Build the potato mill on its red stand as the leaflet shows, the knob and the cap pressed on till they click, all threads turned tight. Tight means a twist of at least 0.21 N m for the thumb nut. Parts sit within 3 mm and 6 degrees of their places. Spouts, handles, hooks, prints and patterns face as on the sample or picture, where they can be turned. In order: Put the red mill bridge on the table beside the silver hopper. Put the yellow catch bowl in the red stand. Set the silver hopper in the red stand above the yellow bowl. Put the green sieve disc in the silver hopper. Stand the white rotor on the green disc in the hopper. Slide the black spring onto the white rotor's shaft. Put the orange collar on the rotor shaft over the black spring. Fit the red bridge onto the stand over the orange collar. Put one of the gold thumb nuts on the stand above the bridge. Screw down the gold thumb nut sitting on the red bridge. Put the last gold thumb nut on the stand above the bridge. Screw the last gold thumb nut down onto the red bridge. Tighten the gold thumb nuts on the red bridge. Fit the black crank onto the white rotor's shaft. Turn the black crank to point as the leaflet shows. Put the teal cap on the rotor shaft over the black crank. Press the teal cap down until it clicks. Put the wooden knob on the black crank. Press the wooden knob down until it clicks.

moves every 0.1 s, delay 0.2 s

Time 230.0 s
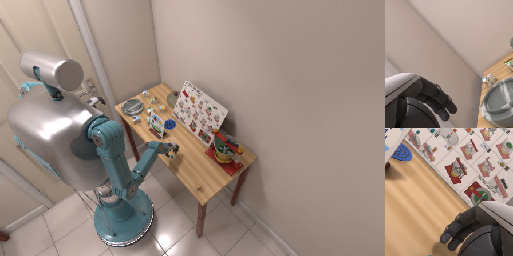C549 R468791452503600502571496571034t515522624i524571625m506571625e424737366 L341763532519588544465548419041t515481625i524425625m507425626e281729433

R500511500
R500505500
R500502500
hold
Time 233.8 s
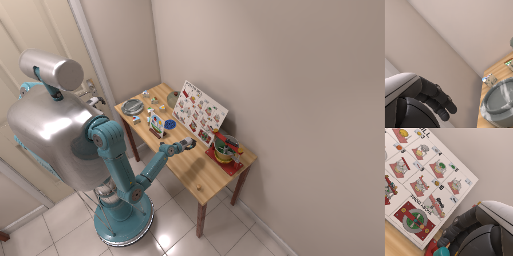C549 R501768451534590528570456557010t515535623i524561625m506559625e431734361 L341763532519588544465548419041t515481625i524425625m507425626e281729433

R544468499497503504500t501505499i499497499m500498499
R546468500494503508500t501503499i499498499m501499499
R547470500492504511500t501505499i499497499
R548471500490504513500m500498499
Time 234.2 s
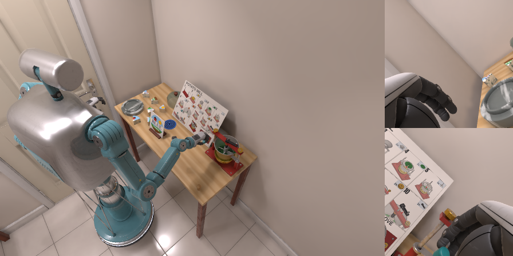C549 R521755450536590526572456553010t515535624i524561625m506559625e449729362 L341763532519588544465548419041t515481625i524425625m507425626e281729433

R548474500490504514500t500507498i499496499
R546480500491503515500t500508498i499495499m500497499
R540487500492503514500
R528491500494502510500t501507498
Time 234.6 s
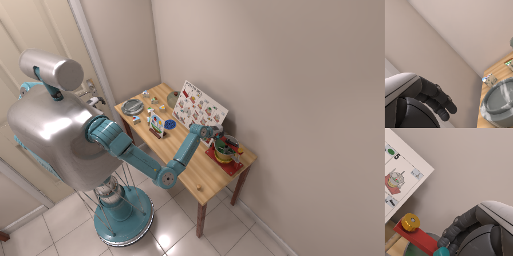C549 R541743449519598511582478553011t515534624i524561625m506560625e472716371 L341763532519588544465548419041t515481625i524425625m507425626e281729433

R518494500496501506500t501506498i499496499m500498499
R509497500t501504499i500497499m500499500
Rt501503499i500498499
Rt501502499
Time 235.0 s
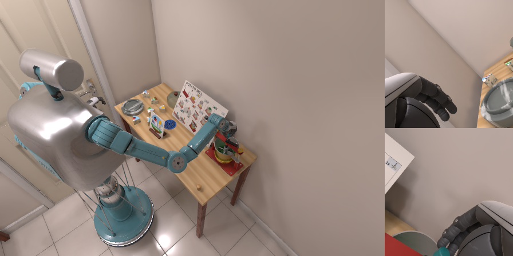C549 R554739448503600501586497552010t515535624i524561625m507560625e482705384 L341763532519588544465548419041t515481625i524425625m507425626e281729433

hold
Rt500503499
Rt500507498i499496499m500497499
Rt501512496i499494498m500495497
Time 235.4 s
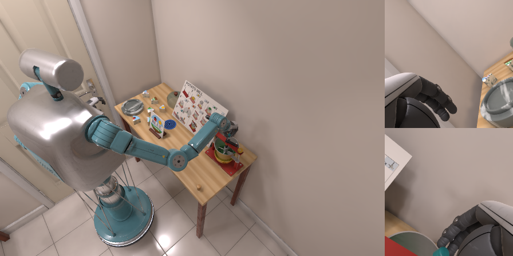C549 R554738449503600501586497552012t515534624i524561625m507560625e482705385 L341763532519588544465548419041t515481625i524425625m507425626e281729433

R499503499501501498500t501513496
R499505498501501496500i499493498
R498505498501500496500t501513496m499495498
R498505498501500496500i498492498
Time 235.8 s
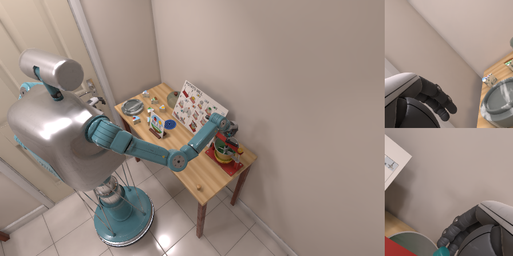C549 R554739448504600502586496551010t515535623i524561625m507559624e482706384 L341763532519588544465548419041t515481625i524425625m507425626e281729433

R499505499
R500506499500500499500t502511497i498493498
R500506500500500499500t502509497m500496499
R500506500t502508497i499495498
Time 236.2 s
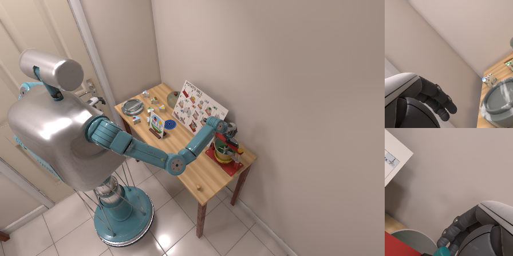C549 R554741448509600503586491551009t515536623i524561625m506559625e480708381 L341763532519588544465548419041t515481625i524425625m507425626e281729433

R500505500t501506499i499496499m500498500
R500506500t501505499
R500507500
R500500500t501504499m500499499
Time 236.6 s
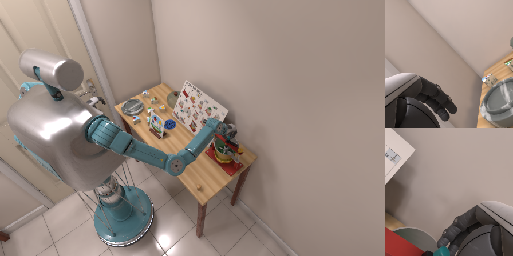C549 R554743448510599503586490551010t515535623i524561625m506559625e480709381 L341763532519588544465548419041t515481625i524425625m507425626e281729433

Ri500496499
Rt500504499
hold
hold
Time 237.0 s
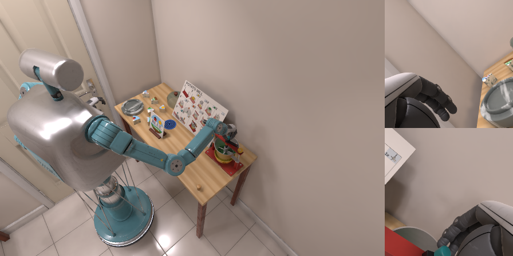C549 R554743448510599503586490551010t515535624i524562626m506559625e480709381 L341763532519588544465548419041t515481625i524425625m507425626e281729433

hold
R500497500m501498500
R500494500t501503499m501499500
R500493500t501502499i499497499
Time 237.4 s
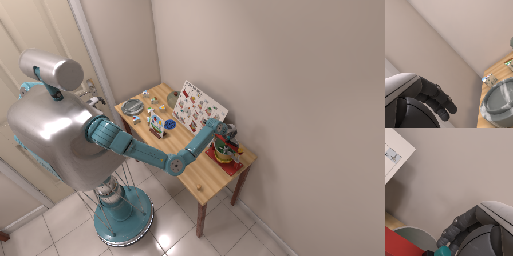C549 R554743448510599503586490551010t515535624i524561626m506560625e480709381 L341763532519588544465548419041t515481625i524425625m507425626e281729433

R500495500t501501500
R500497500i499498499
Rt500503500
hold
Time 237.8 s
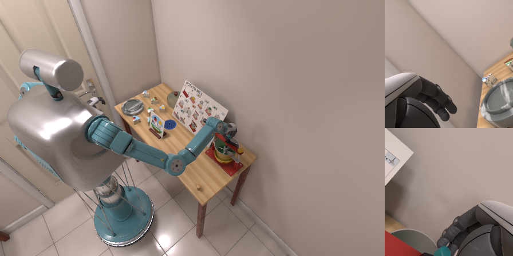C549 R554741448510599503586490551011t515534624i524561625m507559625e480708381 L341763532519588544465548419041t515481625i524425625m507425626e281729433

Rt500503499
Rt500502499i500498500
R500502500498500501500t500501499
R500505501497500501500
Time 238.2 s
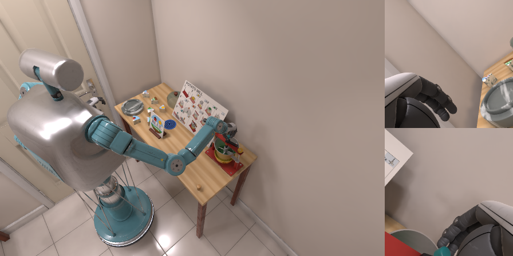C549 R554741448510599503586490551011t515534625i524561625m507559625e480708381 L341763532519588544465548419041t515481625i524425625m507425626e281729433

R500506501497500501500i500499500
R500506501t501503499i500498499
R500506501t501505499
R500506500i499497499
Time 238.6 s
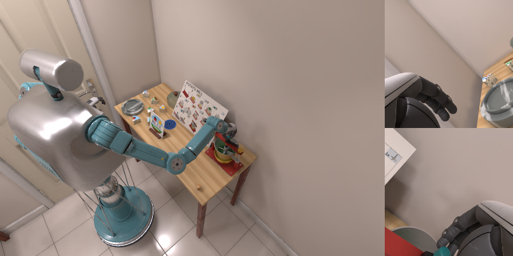C549 R554742448509600500586493551012t515533624i524561626m507559625e480708382 L341763532519588544465548419041t515481625i524425625m507425626e281729433

R500506500t501507498i499496499m499498499
R500506500t501507498m499497499
hold
Rt501506499
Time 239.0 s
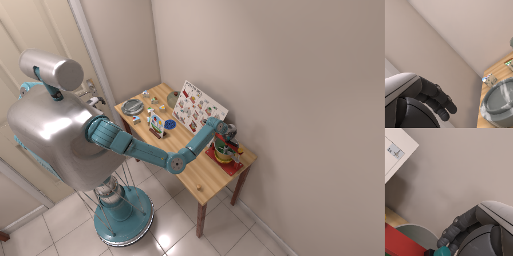C549 R554745448509600499586493551011t515534624i524561625m507559625e480708383 L341763532519588544465548419041t515481625i524425625m507425626e281729433

Rm500499500
Rt501505499
Rt501503499i499498499
Rt500501500i500499500m500499500
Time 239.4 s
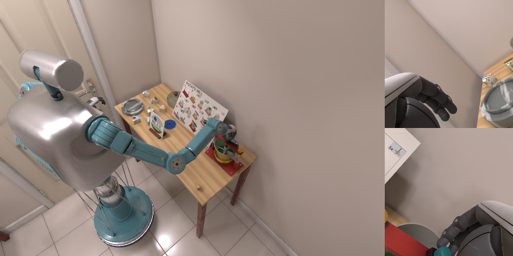C549 R554746448509600499586493551010t515534624i524561625m506559625e480709383 L341763532519588544465548419041t515481625i524425625m507425626e281729433

R500500500t500499500i500501500m500500499
Rt500499500i500501500m500501500
Rt500498500i500502500m500502500
Rt500498500i500503500m500503500
